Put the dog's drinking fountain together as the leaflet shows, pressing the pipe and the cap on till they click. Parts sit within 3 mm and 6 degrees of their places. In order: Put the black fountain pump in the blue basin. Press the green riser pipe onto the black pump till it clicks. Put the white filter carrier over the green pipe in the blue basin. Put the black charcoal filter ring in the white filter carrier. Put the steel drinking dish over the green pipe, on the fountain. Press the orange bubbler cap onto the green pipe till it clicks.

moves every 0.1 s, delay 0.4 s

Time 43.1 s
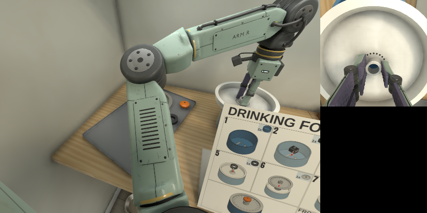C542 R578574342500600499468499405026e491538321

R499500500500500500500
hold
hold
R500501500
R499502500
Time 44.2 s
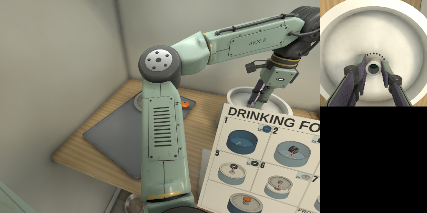C542 R587579340500600500468500405026e501539323

R500521500e497509504
R500513500e498505502
hold
hold
R500500500
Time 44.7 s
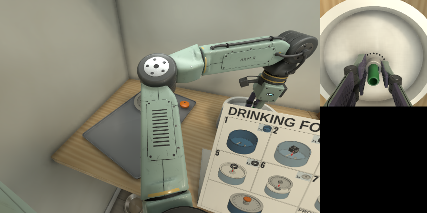C542 R587592340500600500468500405026e499544325

hold
R500501500500500500515
hold
hold
hold
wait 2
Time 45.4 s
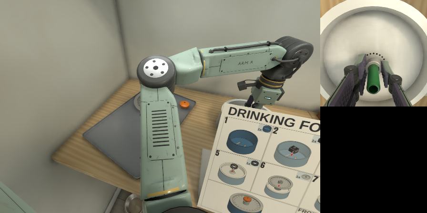C542 R587594340500600500468500405027e498546326

R500498500
R500490500
R500479500
R498466500
R494457501e501481491
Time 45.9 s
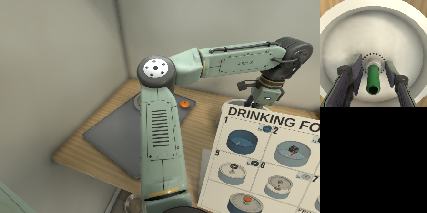C542 R587595340500600500468500405041e498546326

R481465503e487483490
R466478507e473491492
R454491510e462500493
R446497511e455504490
R444500510e454507488
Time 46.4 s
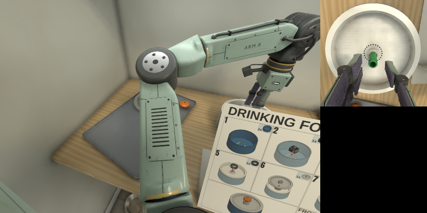C542 R584579341500600500468500405041e499540324

R443502511500500501529e455508486
R445504511e458509485
R446506511e459512484
R446510510e461514483
R445515510e462517482
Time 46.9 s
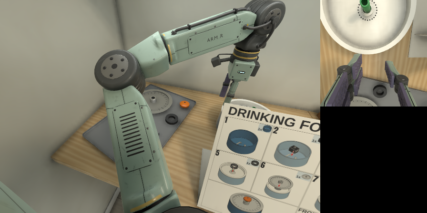C542 R558575346501600500468500405041e478540318

R450522510e466519482
R455529509e469513479
R463538507e474508479
R473543505e479512484
R486537503500500500500e487516493
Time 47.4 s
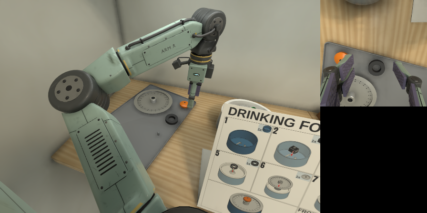C542 R528581351500600500468500405070e456547309

R494527501e493513498
R499513500
hold
hold
hold
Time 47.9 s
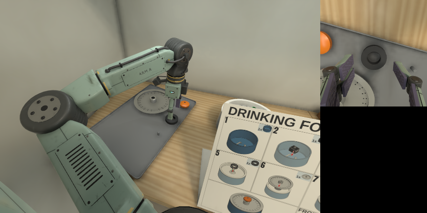C542 R514600354500600500468500405070e443555300

R500507500
R500515500
R500518500
R500517500500499500460
R500511500500499500460
R499506500500500500460
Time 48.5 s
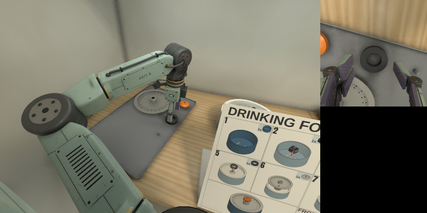C542 R513603354500600500468500405070e442557301

R499501500500500500460
R500500500500500500460
R500500500500500500490
R500500500500500500490
R500500500500500500490
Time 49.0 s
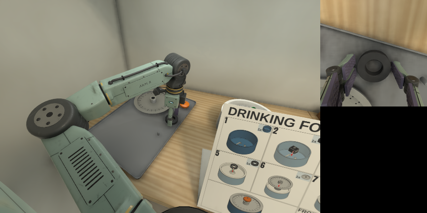C542 R513611354500600500469500405060e442561301

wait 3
R500490499e501491498
R502478499
R506463499
R512454498e512477504
R522451496e519472508
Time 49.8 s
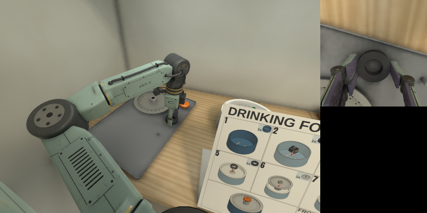C542 R513611354500600500469500405055e441561301

R532454494e525472512
R541463493e530475515
R546473491e533479516
R552479490e537482518
R554485490e538485517
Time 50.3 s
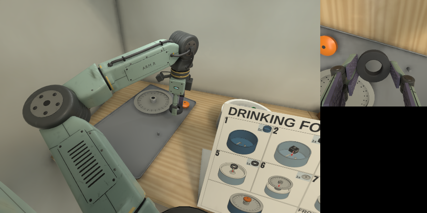C542 R518591353500600500469500405055e447550302

R556491490e540487517
R557495489e542490516
R556498489e543500519
R556500489e546508521
R554502491e545506516
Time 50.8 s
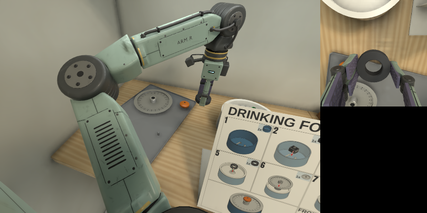C542 R544576348499600500469499405055e466539311

R551503491e544500510
R541504492e534499505
R526505495
R512504498
hold
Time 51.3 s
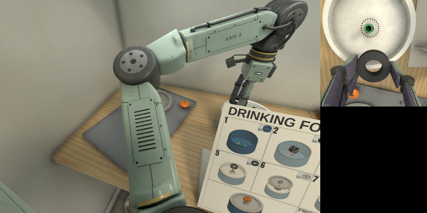C542 R574575343499600499469499405055e490538321

hold
hold
hold
R499507501
R498515501
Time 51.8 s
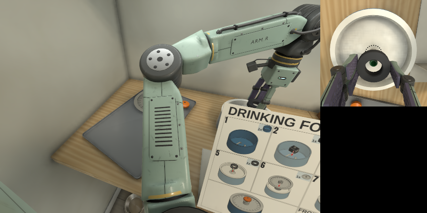C542 R587577340500600500469500405055e501538323

R499524501
R500527500e494510504
R500522500e496507503
R500515500e496505502
R500512500
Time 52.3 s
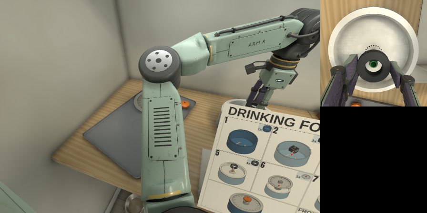C542 R586580341500600500469500405055e501540324

R500511500
R500511500
R500510500
R500506500
hold
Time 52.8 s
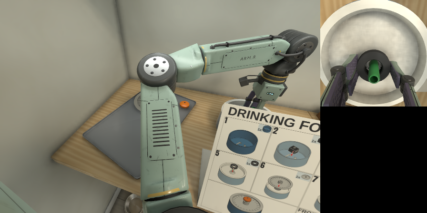C542 R586591341500600500469500405055e499544325

hold
R499501500500500500515
hold
R500501500
hold
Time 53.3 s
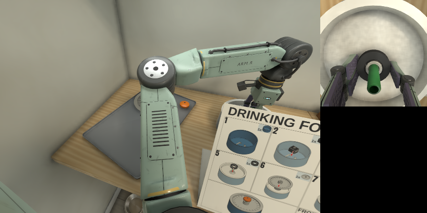C542 R587595341500600500469500405055e498546326

hold
hold
R500495500
R500486500
R499474500e502487495
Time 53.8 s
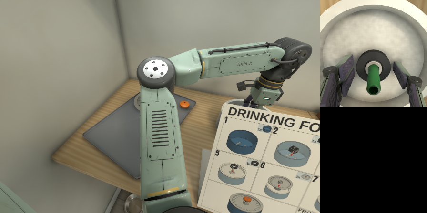C542 R586595341500600500469500405070e498546326

R498462501e503482492
R491460505e498483492
R480469510e489489493
R468482516e477496494
R458493521e468502495
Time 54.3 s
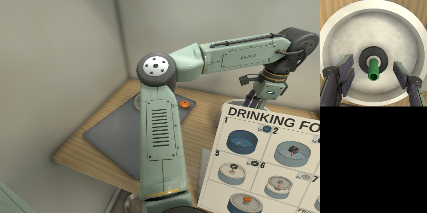C542 R586587341500600500469500405070e499544325

R453499524e464505494
R451501524e464507493
R450501525e466507492
R451500525e469506491
R451500524500500500482e472507491
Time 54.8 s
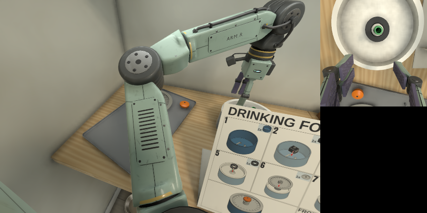C542 R571575348500600500469500405070e490539321

R451500524e474507491
R451500525e477506491
R451501525e480505491
R452502524e482506492
R451504524e483506492
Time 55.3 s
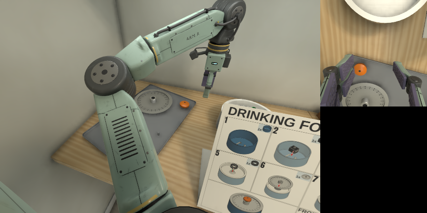C542 R544575361501600500469500405067e472543317

R452507524501501501500e484507493
R453511523e487508495
R454516523e487511495
R455522523e488514497
R463530519e488517498
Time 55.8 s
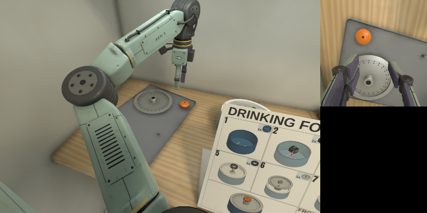C542 R517577375501600500468500405052e461546312

R470538515e488520498
R481538509e490519499
R491531505e492515498
R498518502
R500507500
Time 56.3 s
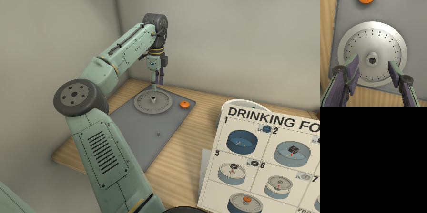C542 R494589386500600500468500405052e454553310

R500501500
hold
hold
R501508500
R501516500
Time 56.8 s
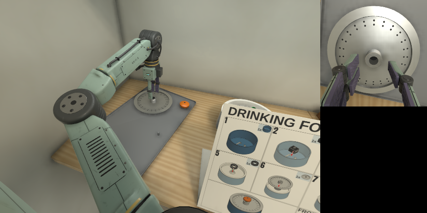C542 R490600388500600500468500405052e451560310

R500520500
R500519500500499500460
R500512500500499500460
R500505500500500499460
R500501500500500500460
R500500500500500500462
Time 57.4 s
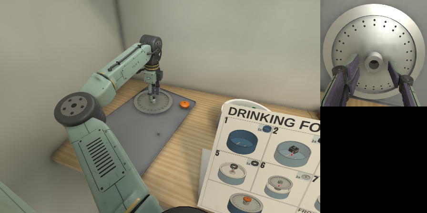C542 R491605388500600500468500405052e450563310

hold
hold
hold
hold
R500491500
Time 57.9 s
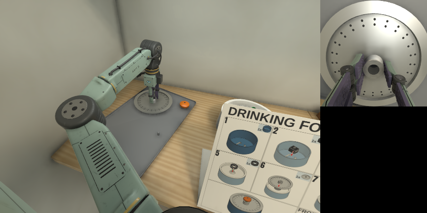C542 R491609388500600500469500405034e449565310

R501479499e504487501
R505464497e507478501
R509453495e510474501
R518450492e513474502
R526452487e515476504
R533460483e514479503
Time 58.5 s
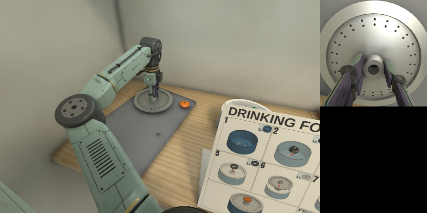C542 R491605388500600500469500405034e450563309

R540467480e515481503
R544476478e515485504
R547482476e516488506
R549488476e517490507
R550493476e518491507
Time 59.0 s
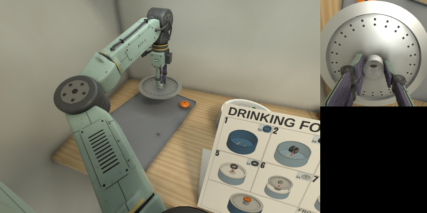C542 R502581382500600500469501405034e456550310

R550496475e519493508
R550498475e521494509
R550499475e523494509
R550500475e526493509
R549500476e528493508
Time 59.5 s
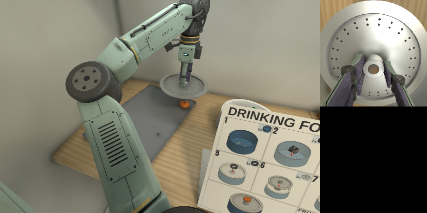C542 R527572370500600500469500405033e465543313

R550500475e530494508
R549501476e532494508
R550502475e535495508
R548503476e535496506
R546504477e535497505
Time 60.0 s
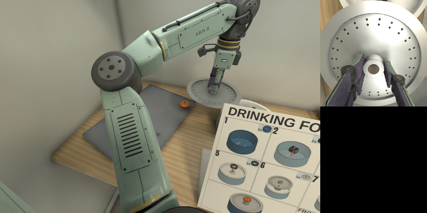C542 R555572356500600500469500405033e478540318

R534506483e526499503
R522507489e516501502
R510505495
hold
hold
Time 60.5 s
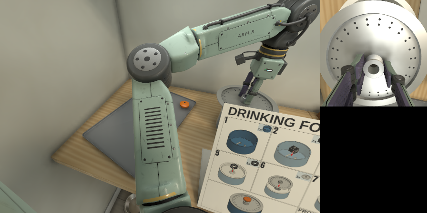C542 R581574344500600500469500405033e497537322

hold
hold
R499501500
R499502500
R500504500
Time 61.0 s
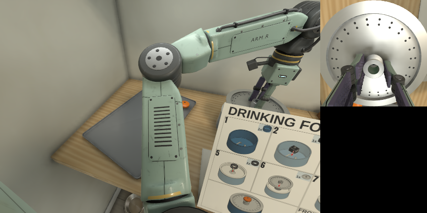C542 R587576340500600500469500405033e501537322

R500507500
R500513500
R500517500
R500520500e497506503
R500518500
